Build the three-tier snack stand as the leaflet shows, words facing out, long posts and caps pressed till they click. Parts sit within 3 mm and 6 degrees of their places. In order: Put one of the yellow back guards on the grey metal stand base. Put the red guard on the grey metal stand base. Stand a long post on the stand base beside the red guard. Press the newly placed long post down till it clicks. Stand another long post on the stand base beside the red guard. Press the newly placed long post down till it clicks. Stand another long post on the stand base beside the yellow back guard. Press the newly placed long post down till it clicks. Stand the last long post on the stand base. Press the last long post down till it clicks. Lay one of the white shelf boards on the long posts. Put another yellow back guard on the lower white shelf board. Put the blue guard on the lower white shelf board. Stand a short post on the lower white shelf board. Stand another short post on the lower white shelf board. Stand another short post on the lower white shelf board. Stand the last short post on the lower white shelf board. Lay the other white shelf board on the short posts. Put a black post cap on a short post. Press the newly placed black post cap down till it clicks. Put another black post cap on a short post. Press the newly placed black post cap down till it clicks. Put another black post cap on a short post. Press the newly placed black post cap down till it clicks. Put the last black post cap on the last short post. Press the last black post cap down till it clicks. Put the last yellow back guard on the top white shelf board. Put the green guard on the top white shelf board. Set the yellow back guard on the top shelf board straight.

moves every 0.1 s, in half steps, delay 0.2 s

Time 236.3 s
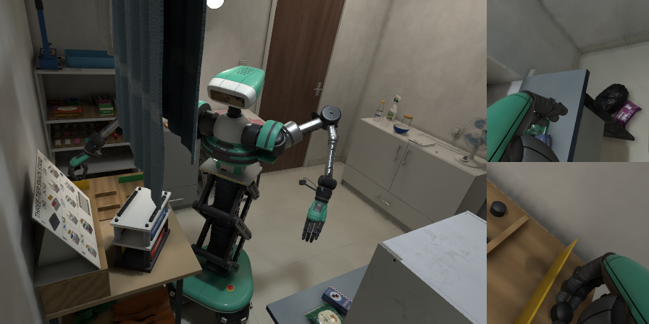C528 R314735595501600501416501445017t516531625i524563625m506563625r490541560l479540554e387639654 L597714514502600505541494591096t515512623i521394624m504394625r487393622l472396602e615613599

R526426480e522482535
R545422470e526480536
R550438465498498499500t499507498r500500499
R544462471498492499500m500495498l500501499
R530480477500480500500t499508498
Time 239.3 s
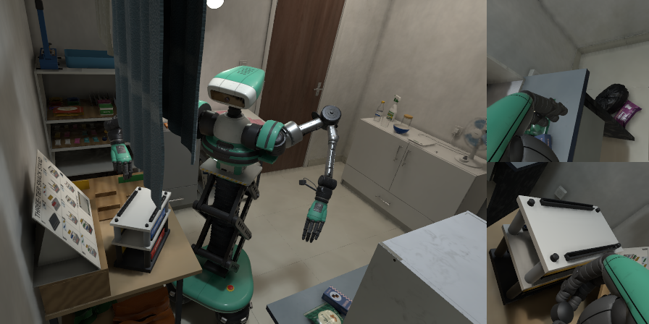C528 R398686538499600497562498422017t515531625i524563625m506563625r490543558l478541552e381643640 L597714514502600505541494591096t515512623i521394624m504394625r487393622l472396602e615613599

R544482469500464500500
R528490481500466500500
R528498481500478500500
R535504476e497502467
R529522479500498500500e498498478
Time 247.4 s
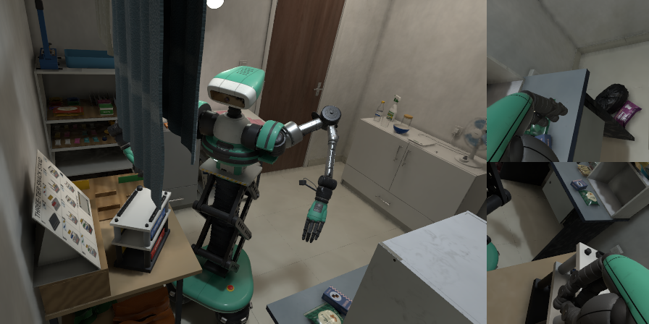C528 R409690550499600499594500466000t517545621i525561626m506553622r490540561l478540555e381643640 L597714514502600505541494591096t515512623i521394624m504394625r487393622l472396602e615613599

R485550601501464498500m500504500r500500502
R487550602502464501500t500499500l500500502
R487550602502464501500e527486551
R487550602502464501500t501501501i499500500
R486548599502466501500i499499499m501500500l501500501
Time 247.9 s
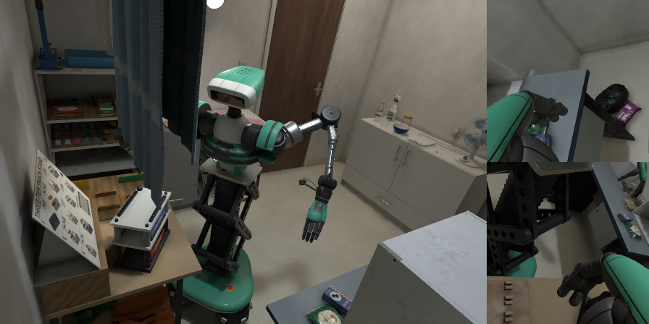C528 R406701573500600499600500494035t514521623i525572626m505571626r490540566l478540558e387639652 L597714514502600505541494591096t515512623i521394624m504394625r487393622l472396602e615613599

R487546597503468499500
R488540582503468499500l501499501
R491530563502466501500
R493526551502466501500
R493530548502472501500
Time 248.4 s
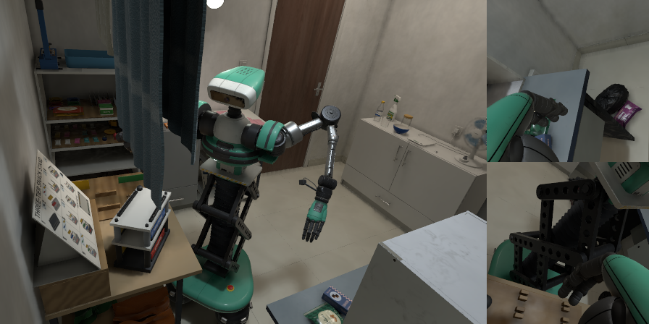C528 R402714599501600499596500527034t515522624i524571625m506571626r490540566l479539560e394634664 L597714515502600505541494591096t515512623i521394624m504394625r487393622l472396602e615614599

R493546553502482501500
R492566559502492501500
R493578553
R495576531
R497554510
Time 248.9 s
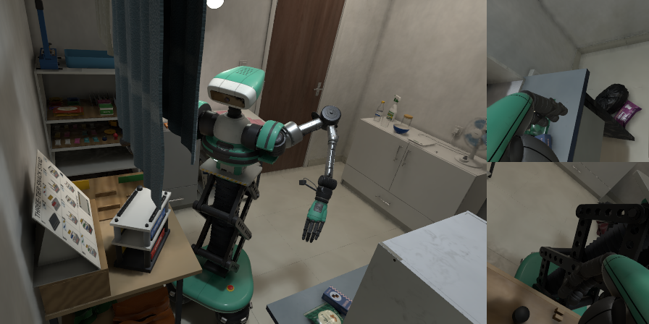C528 R400724611500600500590500543034t515522624i524571625m506571626r490540566l479539560e395632665 L597714514502600505541494591096t515512623i521394624m504394625r487393622l472396602e615614599

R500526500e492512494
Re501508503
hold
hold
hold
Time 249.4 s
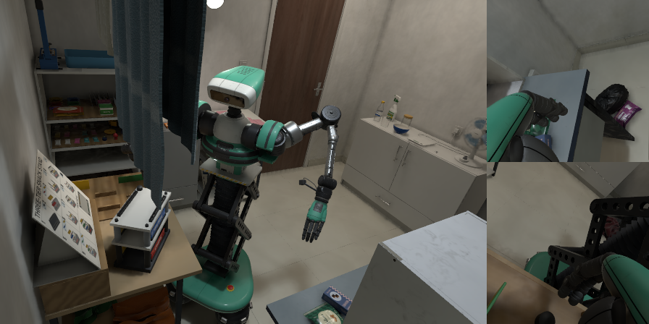C528 R400735615500600500590500543034t515522624i524571625m506571626r490540566l479539560e393634662 L597714514502600505541494591096t515512623i521394624m504394625r487393622l472396602e615613599

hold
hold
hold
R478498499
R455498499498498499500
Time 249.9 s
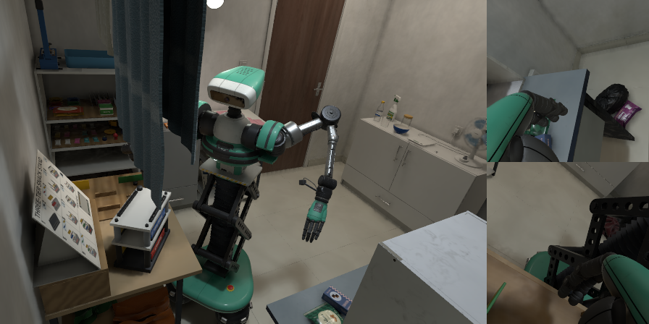C528 R400735615500600500590500543034t515522624i524571625m506571626r490540566l479539560e393634663 L597714514502600505541494591096t515512623i521394624m504394625r487393622l472396602e615613599

R430500499
R421500499
R426498499
R442498499
R467500498
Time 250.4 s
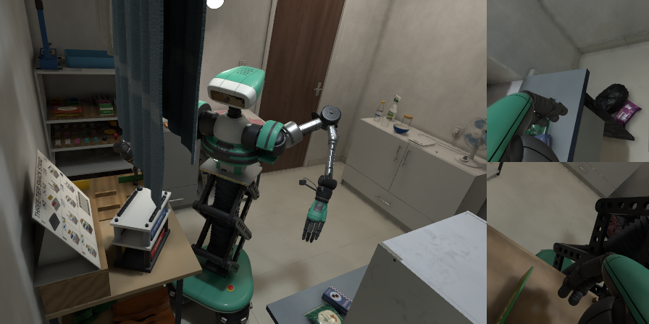C528 R386735614501600499590500544034t515522624i524571625m506571626r490540566l479539560e391637659 L597714514502600505541494591096t515512623i521394624m504394625r487393622l472396602e615614599

hold
hold
hold
R497522501
R495544502t500502500i500497500m500496500
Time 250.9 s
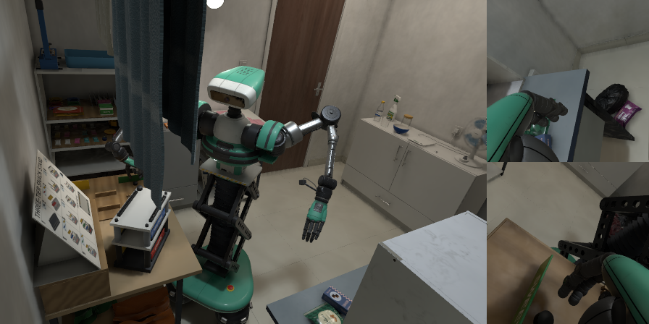C528 R380735614501600499590500544034t515522624i524571625m506571626r490540566l479539560e390637658 L597714514502600505541494591096t515512623i521394624m504394625r487393622l472396602e615614599

R496554500t500505500i500495500m500494500
R496544500i500495500m500494500
R500526500t500504500i500495500m500494499
Rt500504500i500495500m500494499
Rt500504500i500495500m500495500
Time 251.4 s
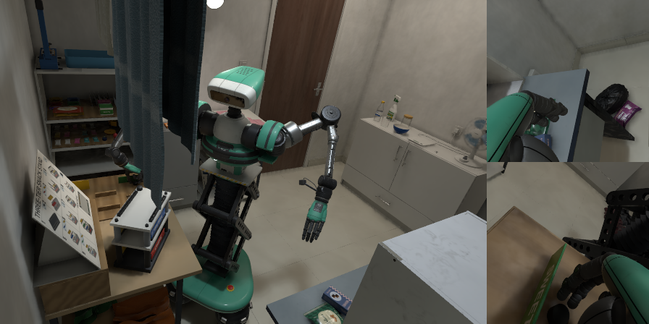C528 R379745614501600499590500544025t515526624i524567625m506566626r490540566l479539560e387641654 L597714514502600505541494591096t515512623i521394624m504394625r487393622l472396602e615614599

Rt500499500i500495500m500501500
Ri500494500m500501500
R498498499t501505499i499499499m500497499l500500499
R500482500t501509498i499500499m500496499r500500497l500500498
R500464500t501508499l500500497
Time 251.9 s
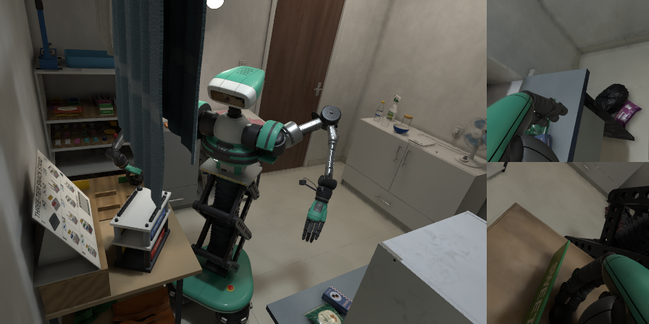C528 R379746614500600499590500544020t515526625i524560626m506562625r490540566l479539560e387641653 L597714514502600505541494591096t515512623i521394624m504394625r487393622l472396602e615613599

R500448500t500506499i500498499r500500497
R500444500t500505499r500501498l500501498
R500460500m500497499r500501498
Rt500506499i499497500m500496499r500501498l500501498
Rr500501498
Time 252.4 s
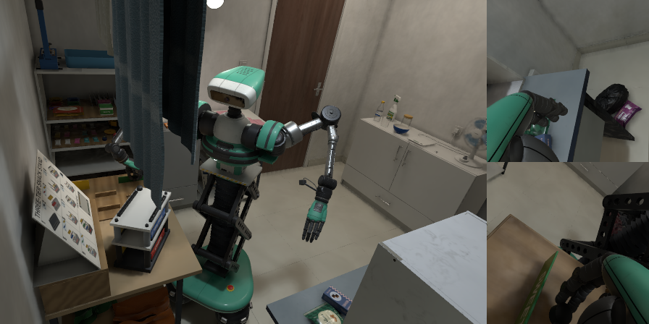C528 R379735614500600499590500544018t515529624i524561625m506561625r490540562l479539556e390637658 L597714514502600505541494591096t515512623i521394624m504394625r487393622l472396602e615613599

Ri499497499r500501498l500501498
R504498497t500507498
R515488481
R529474459
R544460435
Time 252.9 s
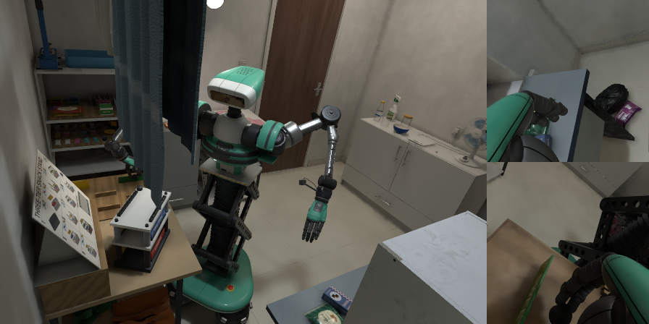C528 R379734614500600499590500544017t515528625i523561625m506561626r490541559l478541554e390637658 L597714514502600505541494591096t515512623i521394624m504394625r487393622l472396602e615613599

R553452422498500499500
R558448415
R558448415498500499500m500496498r500501499
R558448415t501508498l501500499
R556448416496502498500r500501498
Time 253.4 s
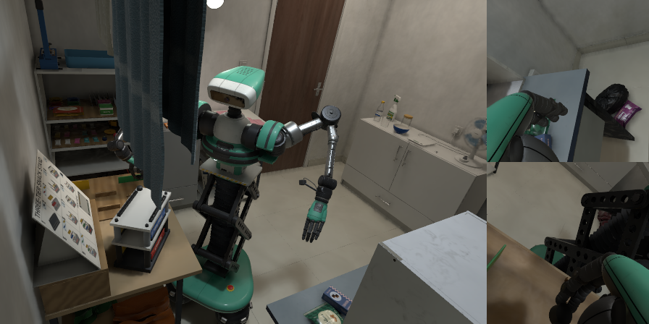C528 R390724598500600499590500544017t515529624i524561625m506561626r490541559l478541554e388638655 L597714514502600505541494591096t515512623i521394624m504394625r487393622l472396602e615613599

R557450417l500500499
R558448415
R558448415498500499500
R557448414496500500500
R557450417e482514423
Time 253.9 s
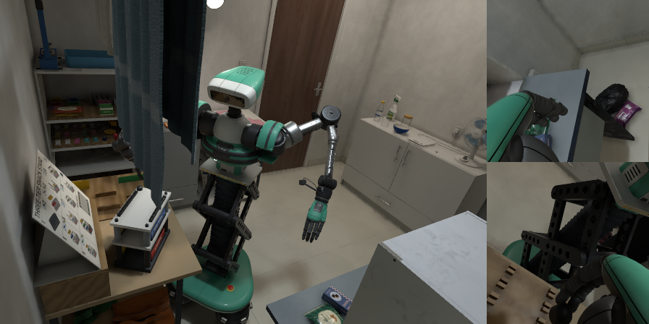C528 R407710575501600497590501543017t515529624i524561625m506561625r490543557l478541552e382645641 L597714515502600505541494591096t515512623i521394624m504394625r487393622l472396602e615613599

R557448417e485510417
R556448416e490508409
R558450415496500498500e496510405
R558448415t500507498m500495498e501504408
R559448418e508498404
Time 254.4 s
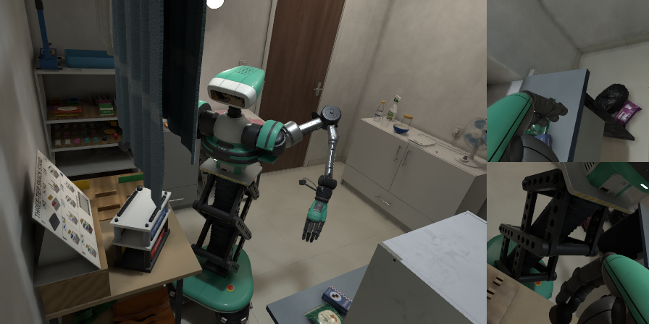C528 R421697554500600496590501543017t515529624i524561625m506561625r490543557l478541552e379648619 L597714515502600505541494591096t515512623i521394624m504394625r487393622l472396602e615613599

R557448417497500501500e514494405
R556452419496500500500e521490405
R551462425
R543482439
R527510462
